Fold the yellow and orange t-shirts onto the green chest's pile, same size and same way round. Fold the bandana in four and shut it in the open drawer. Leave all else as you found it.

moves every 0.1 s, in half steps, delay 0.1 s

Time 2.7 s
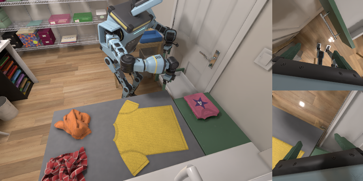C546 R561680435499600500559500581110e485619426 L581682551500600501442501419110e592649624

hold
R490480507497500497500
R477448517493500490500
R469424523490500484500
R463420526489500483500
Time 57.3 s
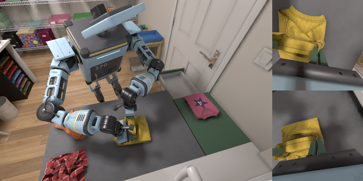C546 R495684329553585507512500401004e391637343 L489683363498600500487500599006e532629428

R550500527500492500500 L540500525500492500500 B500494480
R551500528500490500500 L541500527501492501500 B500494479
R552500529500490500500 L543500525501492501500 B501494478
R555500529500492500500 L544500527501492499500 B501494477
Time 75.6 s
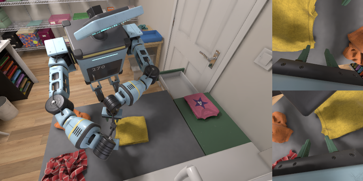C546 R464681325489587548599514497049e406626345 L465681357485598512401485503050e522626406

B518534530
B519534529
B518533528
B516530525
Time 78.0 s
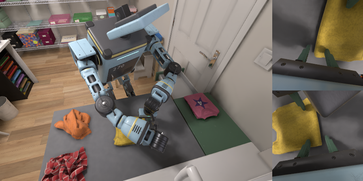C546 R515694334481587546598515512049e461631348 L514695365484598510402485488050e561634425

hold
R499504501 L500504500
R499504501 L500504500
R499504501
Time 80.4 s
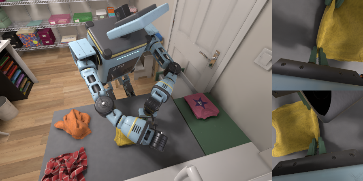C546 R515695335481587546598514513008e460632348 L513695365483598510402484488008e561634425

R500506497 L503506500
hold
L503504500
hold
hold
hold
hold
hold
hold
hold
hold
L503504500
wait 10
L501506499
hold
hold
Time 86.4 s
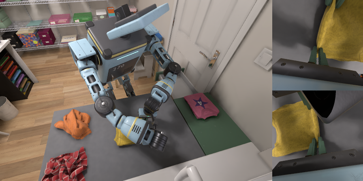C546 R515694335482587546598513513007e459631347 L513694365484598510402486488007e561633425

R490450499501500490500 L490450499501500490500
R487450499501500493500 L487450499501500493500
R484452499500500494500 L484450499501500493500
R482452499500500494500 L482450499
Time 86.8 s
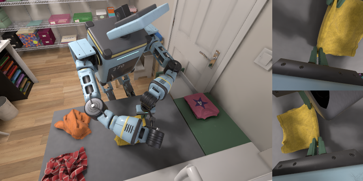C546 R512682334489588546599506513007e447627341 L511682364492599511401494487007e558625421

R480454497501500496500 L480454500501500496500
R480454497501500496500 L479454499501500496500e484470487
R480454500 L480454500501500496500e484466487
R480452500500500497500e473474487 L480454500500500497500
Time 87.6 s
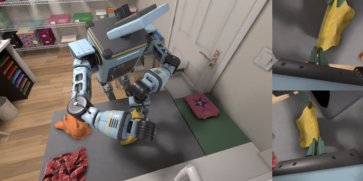C546 R505661334494588547599500513007e436617336 L503661364498599511401499487007e552613416

R487450499e486464494 L487450499e487460493
R489452500e490464496 L487452499e489452494
R490448499e492460497 L490450499e490454496
R494448500e493462499 L494450500e492454500
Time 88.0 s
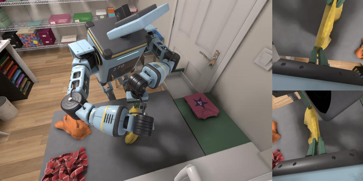C546 R502652333494588547599500512007e433611335 L501652363498599511401499487007e551606416

R499450501e500462500 L500450500501500499500e492452503
R503450500e506460503 L503448500e494454503
R507450501e510464504 L507450501e499456507
R511448503e514462506 L510450501e503454508
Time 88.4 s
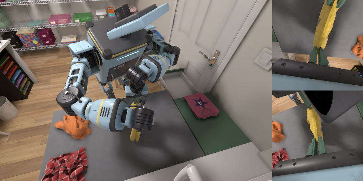C546 R502640333494588547599500512007e434600335 L500639363499599512401500488007e549594416

R513454501e516462507 L513454501e503464508
R508472500e511474506 L510472501e503482506
L503490500e501490504
Le499496501
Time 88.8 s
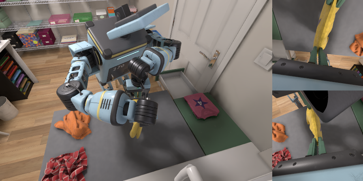C546 R504632333494588547599500512007e436595336 L502631364498599511401500487007e549589417

hold
hold
hold
hold
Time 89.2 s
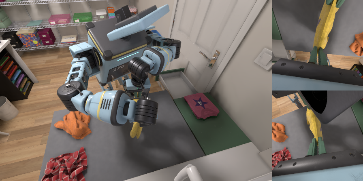C546 R504632333494588547599500512007e436595336 L502631364498599512401500488007e549589417

hold
R500502500 L503502500
hold
hold
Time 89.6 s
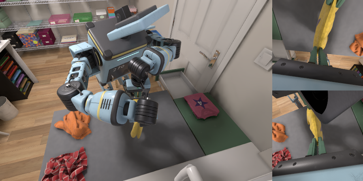C546 R504632333494588547599500512007e436596336 L502632364498599512401500487007e549589417

hold
hold
hold
hold
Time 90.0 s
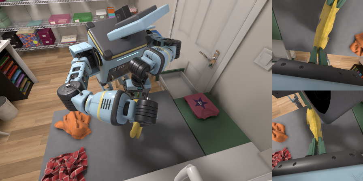C546 R504632333494588547599500512007e436596336 L502632364499599512401500487007e550589417

hold
hold
hold
hold
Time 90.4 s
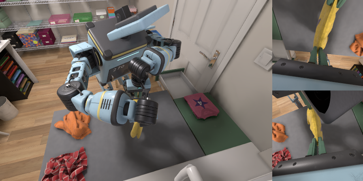C546 R504632333494588547599500512007e436596336 L502632364498599512401500487007e550589417

hold
hold
hold
hold
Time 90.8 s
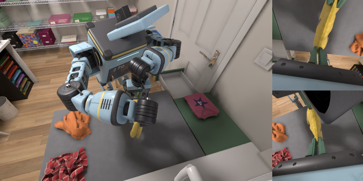C546 R504632333494588547599500512007e436596336 L502632364498599512401500487007e550589417

hold
R514498497500512497500 L528498497499514499500
R527496496500526494500 L557496494499526496500
R534496497500530494500 L569494493500530494500
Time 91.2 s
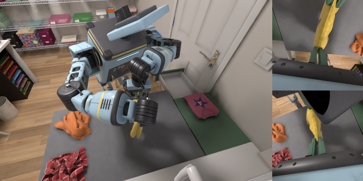C546 R505632333497588547600499509007e436596336 L504632363499599511400500491007e551589418

R535496498499532493500 L565496491499532493500e524486515
R535496498500532492500 L565496491499532493500e521472518
R533496498500532492500 L566496490499532493500
R537498500499530493500 L566496490500532494500
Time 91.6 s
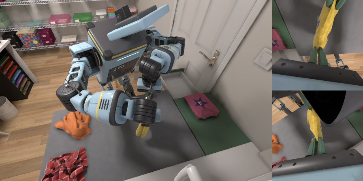C546 R513631332514588546598493483007e435596336 L521631362507599510402505517007e557585422

R540498500499530493500 L568498488500532494500
R540498500499530493500 L569500487497530492500
R538500501497530492500 L568500486494530492500
R540500503494530492500 L568498486494530492500
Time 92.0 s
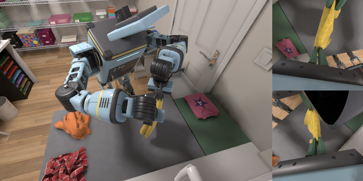C546 R521631332526587541593489464007e434596336 L534630359513599507408510537007e561586424

R541500501494530492500e494490500 L566500484494530492500e526492520
R542500503494530492500 L566500484494530492500
R544500504493530490500 L568500483491530492500
R545502508493530490500 L568502483491530492500
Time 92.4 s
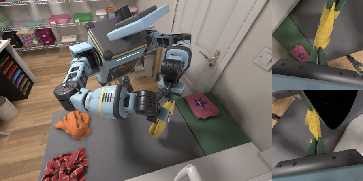C546 R529631333539587530581482445007e434595336 L548630356520598499419517556007e567585427

R545500508494530492500 L568500483494530492500
R548500508494530492500 L565500483494530492500
R550500507494528492500 L565500483491528492500
R550500507493526493500 L566500487493526493500
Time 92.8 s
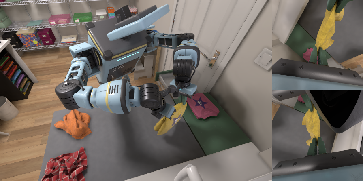C546 R541631335551585514564473428007e437593337 L564631352525596488437525573007e574587433

R550500510493524493500 L568500488493524493500
R552502512493522496500 L566500490493522496500
R554502511494522497500 L566500490492520497500
R555500510493520496500e548480520 L565500491492520497500
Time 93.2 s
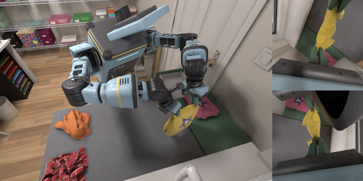C546 R552632337555583500549467419007e445590339 L579631350525594479451532581007e580589437

R557500511492520497500e554476525 L566500493493520496500
R557502514493518499500 L565500494493518496500
R558502515494518497500 L566502495492518497500
R559502514493520496500 L565500494492520497500
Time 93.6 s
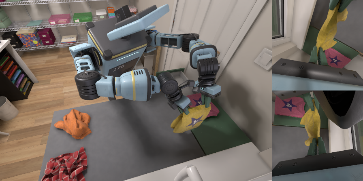C546 R562632339556582489538463415007e454587344 L591631349524593471462537585007e583591441

R562502517493520496500 L566500495492520497500
R562502517493518496500 L565500497494518497500
R562502517493518499500 L564500498494518497500
R562502517493518499500 L561500498492518497500
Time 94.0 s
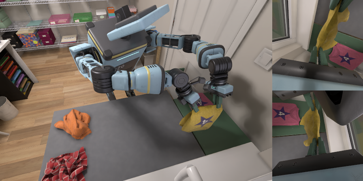C546 R576632342556580477525458413007e468586352 L606631348521591463475541588007e587594444

R559500517494518497500 L558502501493516496500
R535500510 L535500501496510499500
R511500503499504499500 L510498499
hold
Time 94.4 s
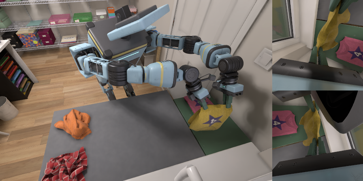C546 R587632346553578468515454412007e480587362 L617631348518588457486546588006e588596445

R497498500499500499500
hold
hold
hold
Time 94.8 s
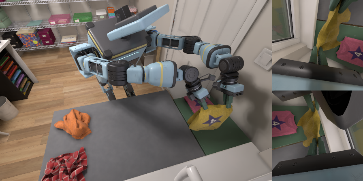C546 R587632345554578467514453413007e480587362 L617631348518588457486546588006e588596445

R500500500
L500498500
L499498501
L497498500
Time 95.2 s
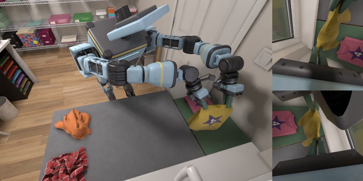C546 R587632345554578467514453413007e480587362 L617631348518588457486546588006e588596445

hold
hold
hold
hold
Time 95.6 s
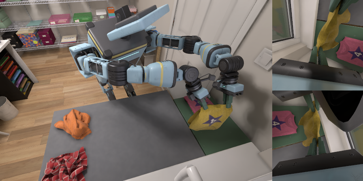C546 R587632345554578467514453413007e480587362 L617631348518588457486546588006e588596445

B500502501
B498507503
B494514507
B491522511
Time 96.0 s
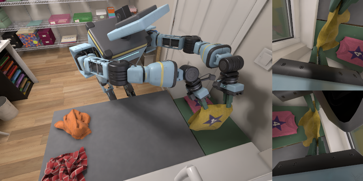C546 R588632347554578468515454413007e483587364 L618631350518589457485546588006e590596449

B489528514
B488531516
B488530516
B489527514
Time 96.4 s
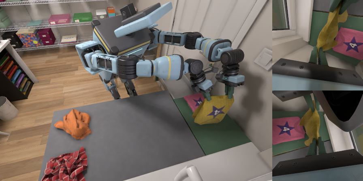C546 R601632365555578470519453413007e494587377 L630631369520588458481546587006e598596466

B491523511
B494516508
hold
hold
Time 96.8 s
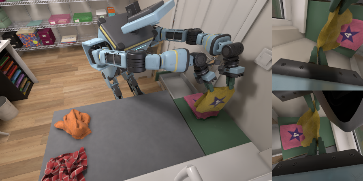C546 R608632377556578471521453414007e500587384 L638631382521588458479546586006e602596476

L497500494501500499500
hold
hold
hold
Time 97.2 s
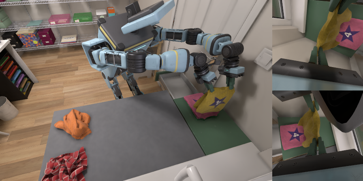C546 R608632376556578472521453414007e500587384 L637631381521588459479546587006e602596476

hold
hold
hold
hold
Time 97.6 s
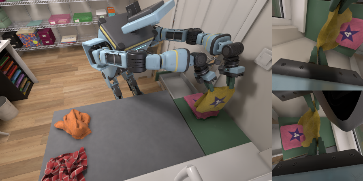C546 R608632376556578472521453414007e500587384 L638631381522588459479546587006e602596476

hold
L500500500
hold
hold
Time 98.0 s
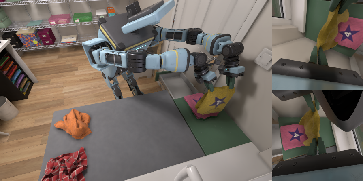C546 R608632376556578472521453414007e500587384 L638631381522588459479546586006e602596476

hold
hold
hold
hold
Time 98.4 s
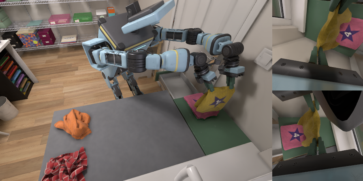C546 R608632376556578472521453414007e500587384 L638631381521588459479546586006e602596476

hold
hold
hold
hold
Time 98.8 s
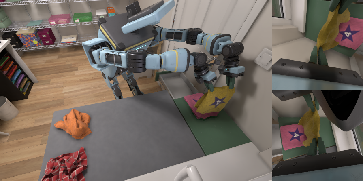C546 R608632376556578472521453414007e500587384 L638631382521588459479546587006e602596476

hold
hold
hold
hold
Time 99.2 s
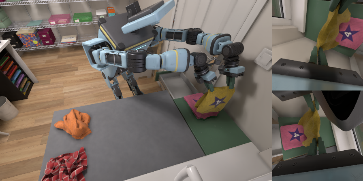C546 R608632376556578472521453414007e500587384 L638631382521588459479546586006e602596476

hold
hold
hold
hold
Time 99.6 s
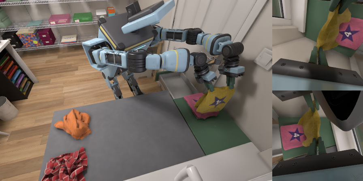C546 R608632376556578472521453414007e500587384 L638631382521588459479546586006e602596476

B501499500
B508493500
B518485500
B526478500
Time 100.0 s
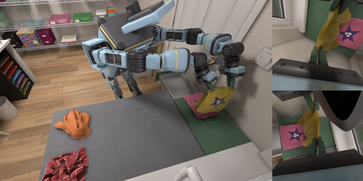C546 R608632373556578471521453414007e500587380 L638630378522588458479546586006e602596472

B529476500
B525479500
B516486500
hold
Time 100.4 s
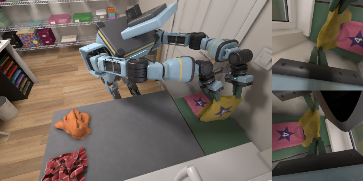C546 R609633358556578472521454414007e501587368 L638632363521589459479545587006e602596460

hold
hold
hold
hold
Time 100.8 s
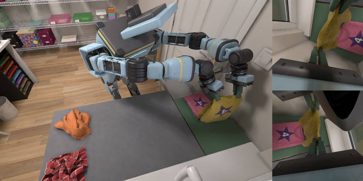C546 R609632359556578472521453414007e501587366 L638631364522588459479546586007e602596458

hold
hold
hold
hold
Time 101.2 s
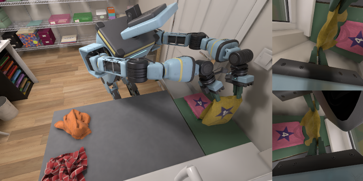C546 R608632359556578472521453414007e501587366 L638631364522588459479546586006e602596458

hold
hold
hold
R514512497 L514510497499500499500
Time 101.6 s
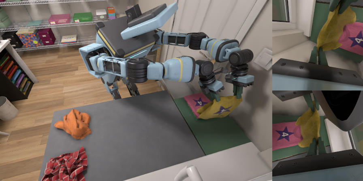C546 R608632358556578472521453414007e501587366 L638631364521588459479546587007e602596458

R524524496497500500500 L525524494
R521536498 L523536497497500500500
R510538504497500500500 L510536504
R497530517497500497500 L500528520497498497500
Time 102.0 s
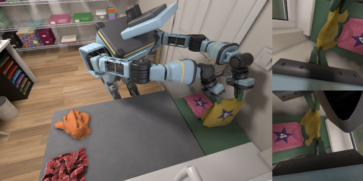C546 R612638358556577471521452415007e504591369 L642637363522588457479547586006e602599457

R493520533496498496500 L492518531497498494500
R490510538496498496500 L492510540496498493500
R490506541496498496500 L490510541496498496500
R490508538 L490510541497496497500
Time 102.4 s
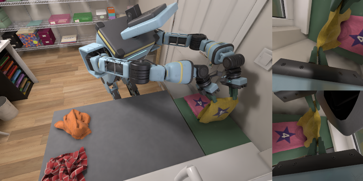C546 R611642365558575469521449416007e503591368 L641640370526586456480550584006e607601467

R490510538497498497500 L490512541497496497500
R492514540497498497500 L489514540497498497500e516498549
R492514537497498497500 L492514537497498497500e513500544
R496508524 L494508523
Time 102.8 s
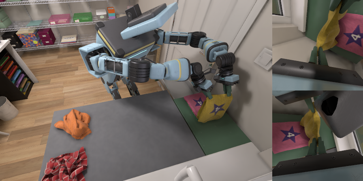C546 R609645374561573468521447418007e503589369 L638643379530584454479553582006e612602480

hold
R500498500
hold
hold
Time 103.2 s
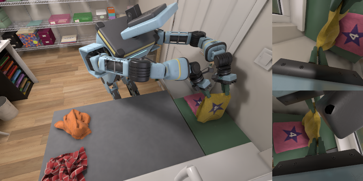C546 R608645375561573468521446418007e503589369 L638644380530584454479553582006e613603482

hold
hold
hold
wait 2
R496506516499500499500 L497506517500498497500
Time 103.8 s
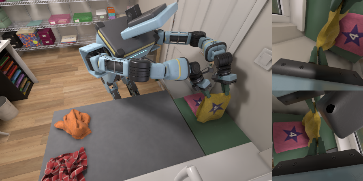C546 R608645375561573468521447418007e503589369 L638644380530584454479553582006e613603482

R492514531497498497500 L495512531499498496500
R492518540496498496500 L493518538497498494500
R492518537497498497500 L492518537496498496500
R492520537497498497500 L492520537497498497500
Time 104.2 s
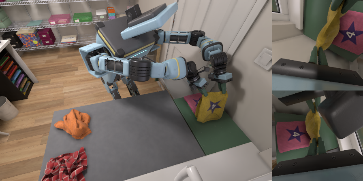C546 R607648382563571467521444420007e504589370 L636647387534582453479555581006e614605490

R492522537497498497500 L492520537497498497500
R492522537497498497500e507498513 L492522537499498496500
R492522534497498497500 L493522535499496496500
R492522534497498497500 L492522534497496497500
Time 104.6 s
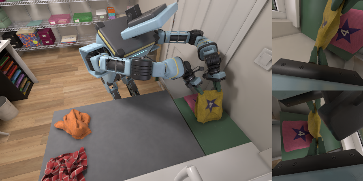C546 R605653389565569467521442421007e505589372 L635651394536580453480557580006e615606496

R492524534 L492524534497498497500
R492526534497498497500 L493526533497498497500
R493526533e510524507 L493528533497498497500e499504533
R493528533497498497500e510536501 L493528533497496497500e497498517
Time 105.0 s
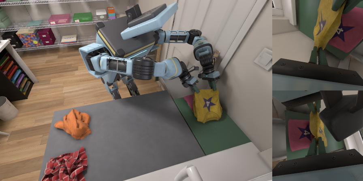C546 R603658396567567466521440422007e507591374 L633656401539578452479559578006e615609504

R493526530497498497500e510534501 L493526530499496496500e497512528
R493528530497498497500e507536504 L493528530497498497500e497518531
R493528530497498497500e509540506 L495530531497498497500
R493530530497498497500e510538510 L494530528497498497500
